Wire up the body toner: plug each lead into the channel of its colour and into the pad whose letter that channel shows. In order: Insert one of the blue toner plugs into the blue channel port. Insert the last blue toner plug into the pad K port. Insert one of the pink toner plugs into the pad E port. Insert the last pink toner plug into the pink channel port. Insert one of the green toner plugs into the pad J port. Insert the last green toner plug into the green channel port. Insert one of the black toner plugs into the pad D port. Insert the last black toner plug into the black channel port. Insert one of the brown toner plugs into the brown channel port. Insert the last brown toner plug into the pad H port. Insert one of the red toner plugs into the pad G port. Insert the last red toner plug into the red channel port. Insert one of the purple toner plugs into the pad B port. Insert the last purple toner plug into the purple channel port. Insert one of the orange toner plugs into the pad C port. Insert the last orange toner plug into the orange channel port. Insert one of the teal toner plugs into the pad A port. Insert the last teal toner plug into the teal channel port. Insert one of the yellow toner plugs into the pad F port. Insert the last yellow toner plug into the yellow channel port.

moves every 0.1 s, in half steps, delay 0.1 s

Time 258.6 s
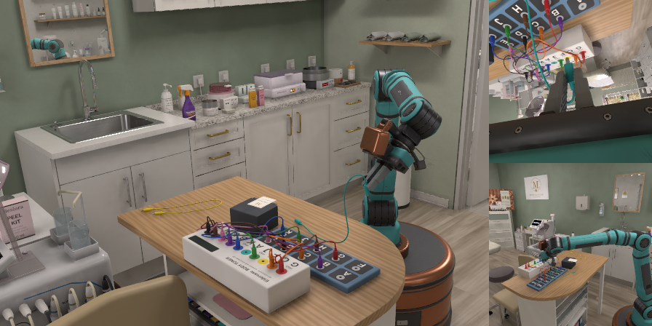C519 R572634554431566471540501408012

R454620431492486514500
R465620448492490512500
R477606470495494506500
R487584486
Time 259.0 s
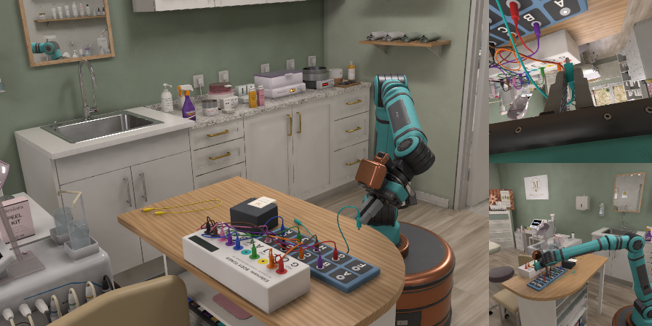C519 R566650543429560464546500411012

R494552499
hold
R498506504500500500500
hold
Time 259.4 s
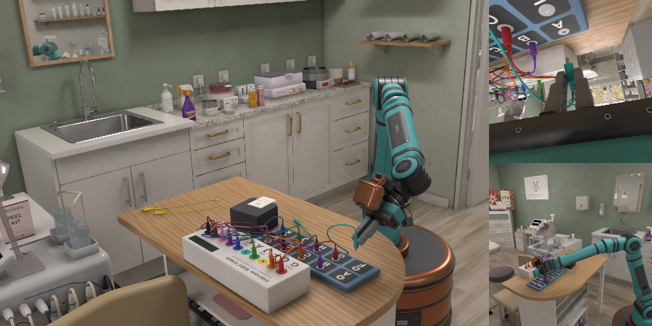C519 R564661541429559462547500412012

R501498503
hold
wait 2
R497496505
hold
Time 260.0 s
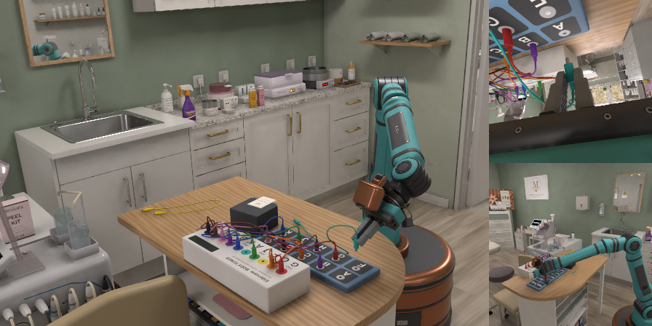C519 R565661541429559462547500412012

hold
hold
hold
R483496493
R466498484
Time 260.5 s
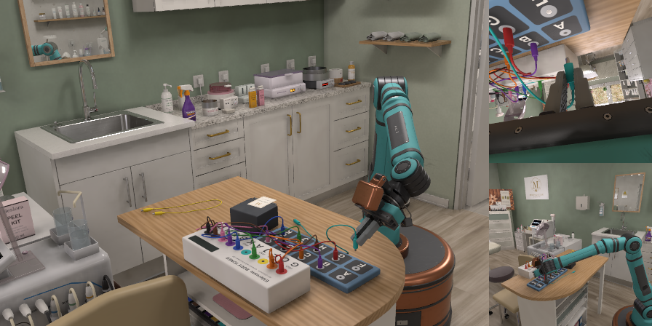C519 R564661541429559462547500412012

R446512473
R439528470
R450548475
R463562485
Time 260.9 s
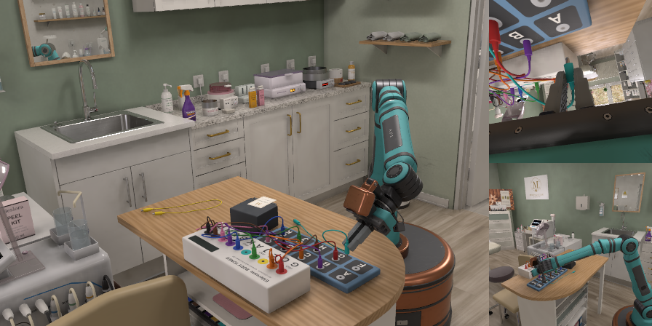C519 R557664537429559462547500412012

R483562493
R492556498
R499544502
R498532504
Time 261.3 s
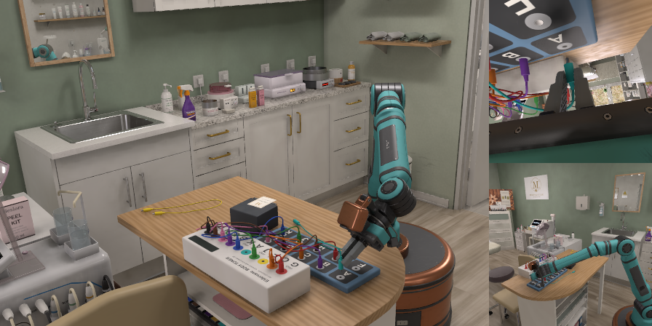C519 R553674536429559462547500412012

R498526504
R499524502
R499524502502500496500
R499526502503500495500
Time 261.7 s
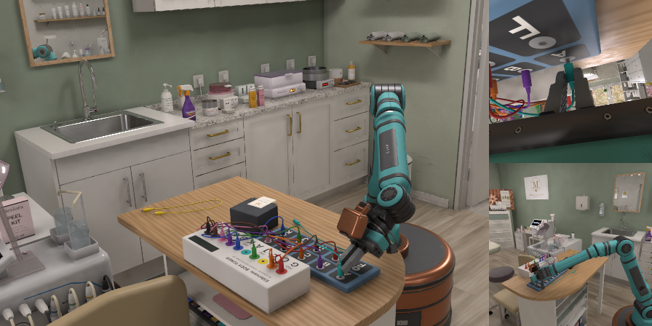C519 R553678536428558461548500412012

R497522501504500493500
R497520501
hold
hold
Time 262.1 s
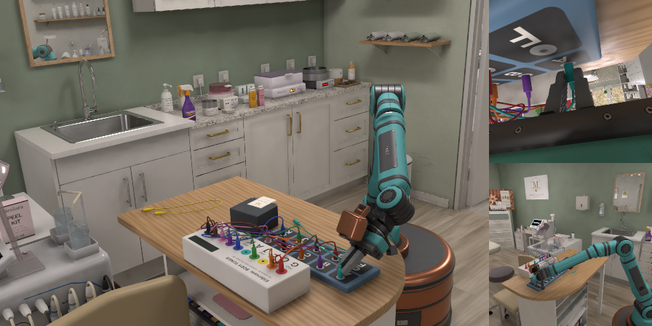C519 R553679536429559462548500412012

hold
R499506502
R499500502502500496510
R499498502502500496507
R499496502502500496500
R500490504
R503488506
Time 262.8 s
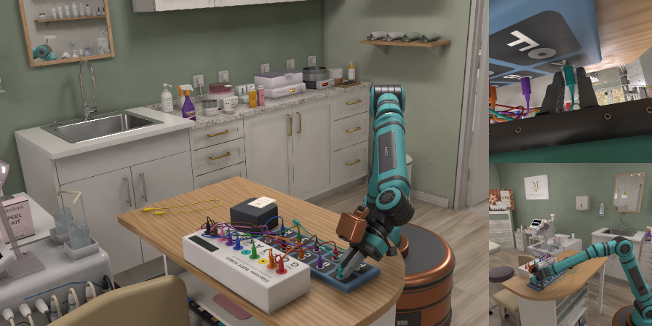C519 R553680535430561462548500412019

R516472513
R532446522501498498500
R539408525504492493500
R533384531508484486510
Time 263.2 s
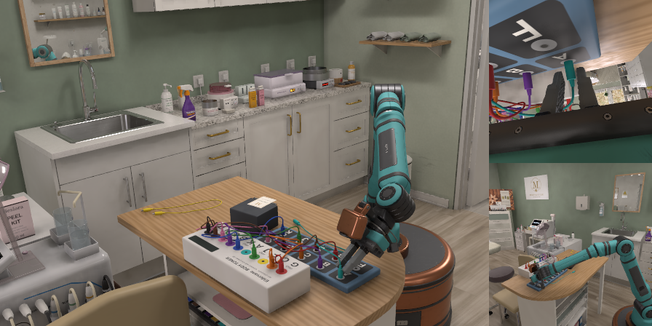C519 R554677536430561462548500412019

R518394558516472475500
R503422592524460466500
R490460626533450459500
R485488643537444458500
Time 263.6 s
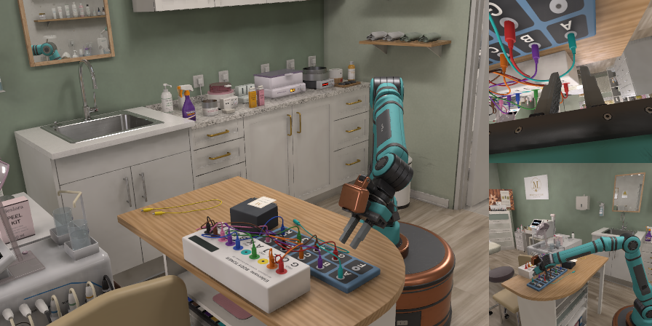C519 R558661546445573460560501420029

R485506652540442460500
R485516656543444463500
R485522662547444465500
R481524664549444469500
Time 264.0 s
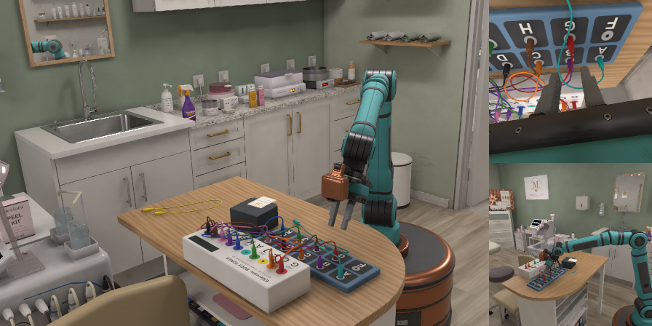C519 R556661566470588463579501439029

R480524668552444473500
R476522669554444477500
R475522670557446480500
R472520671558446485500
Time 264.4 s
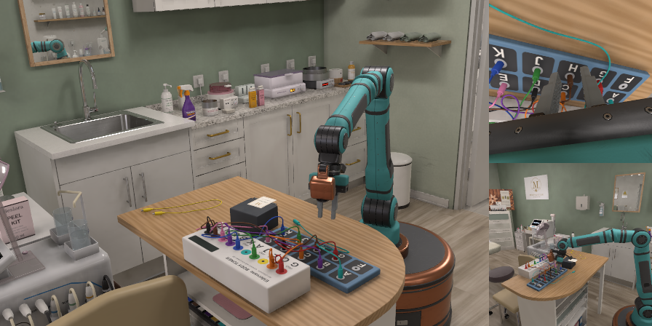C519 R553665591492598482594501465029

R471520667557448490500
R470516658554450495500
R474512635546458498500
R479510606538468499500
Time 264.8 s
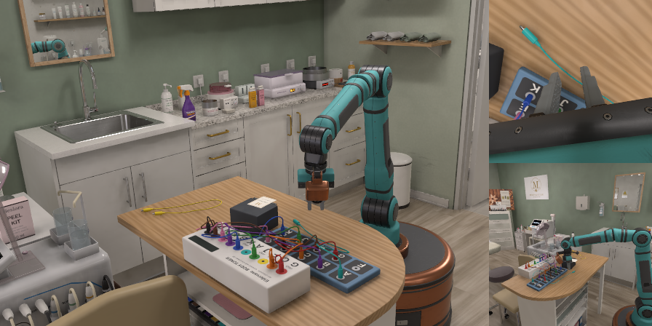C519 R548669619500599514600500496029

R487506568526480500500
R491502538
hold
hold
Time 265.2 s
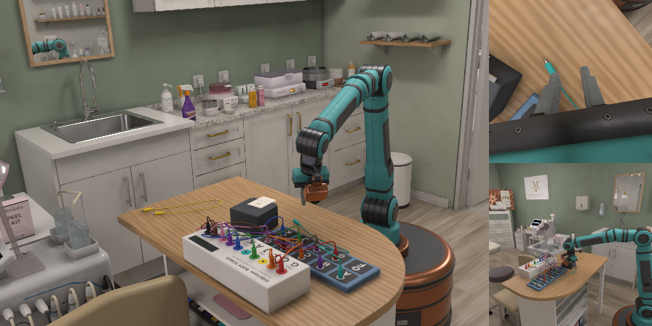C519 R546670630498597526600500508029

hold
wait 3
R502500500
hold
hold
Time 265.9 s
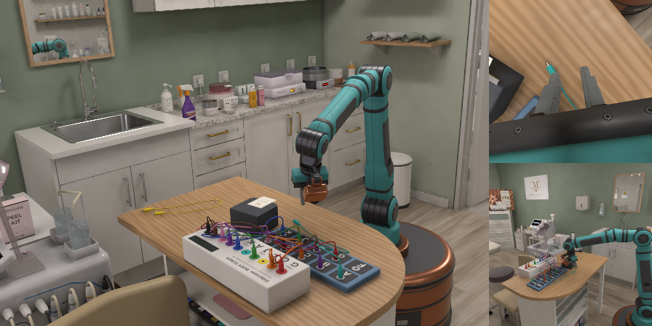C519 R545670630498596527600500508029

R500498502
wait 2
R492500501510488503500
R482504501518476503500
R472508498530464507500
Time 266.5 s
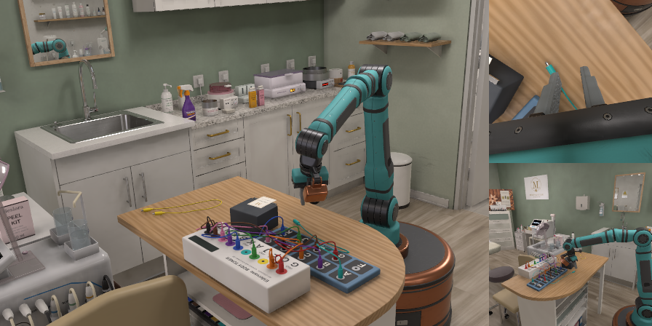C519 R545670630498596528600500509029

R464512498535456508500
R460516497539452511500
R458528496538452513500
R466548496532460512500
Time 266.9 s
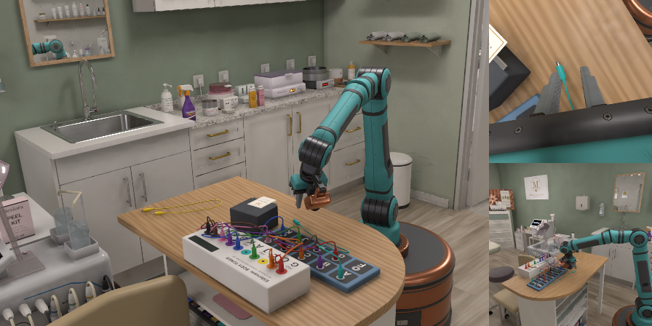C519 R540672630487590542596500530029

R475566497524470511500
R485570500515482507500
R493560501
R497542501
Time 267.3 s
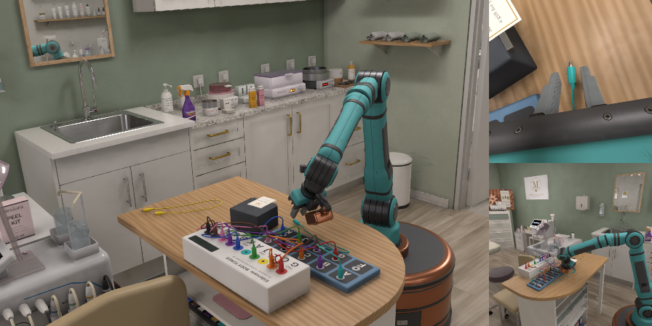C519 R535681629473581551588500547029

R499526502500498500471
hold
hold
hold
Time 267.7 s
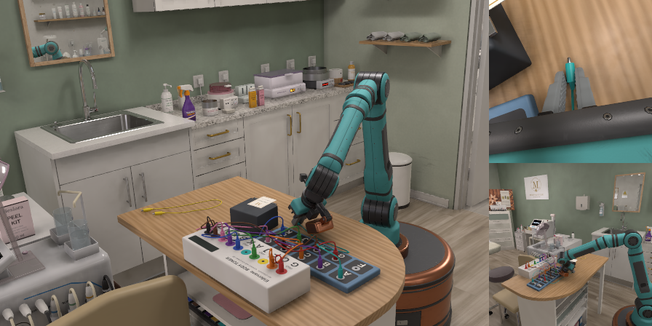C519 R535687629471581552587500549012

R501498503
R501484503
R501466503
R501438503
R501422503
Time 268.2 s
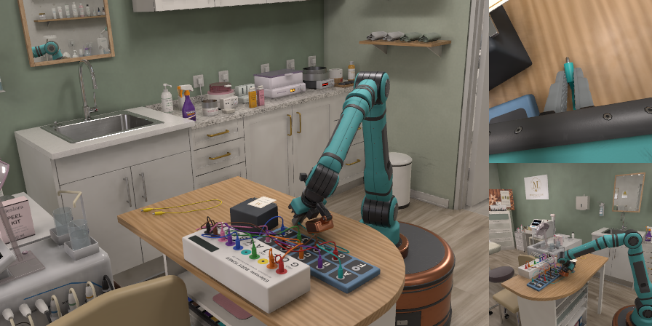C519 R535684629471581552587500549011

R501434503
R501458503
hold
hold
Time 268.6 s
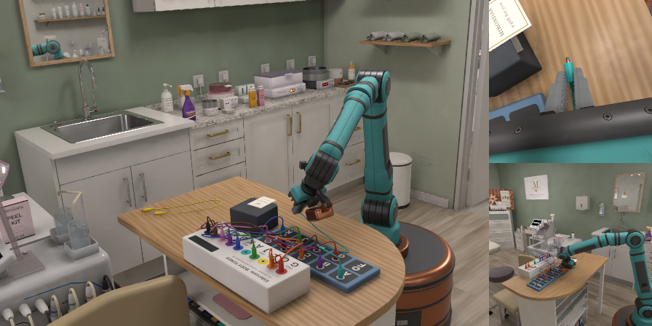C519 R535675629471581551587500549011

hold
hold
R503476499489512496500
R506454497476524489500
R504428489459538484500
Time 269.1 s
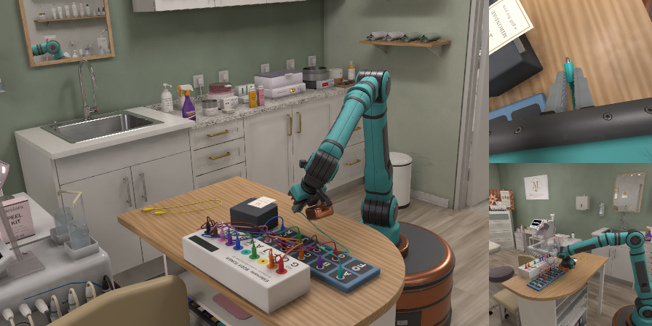C519 R535675629472581551588500548011

R500418478447548480500
R489424456440554482500
R479436435437558486500
R466452414434558490500
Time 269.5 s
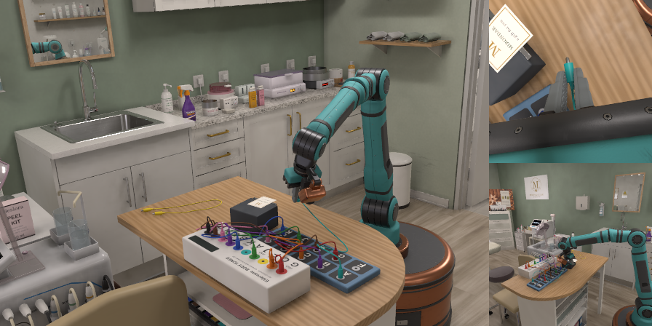C519 R535664626490593534596501527011

R456462402434558495500
R448470391434558501500
R442476384434558506500
R439478381432558511500
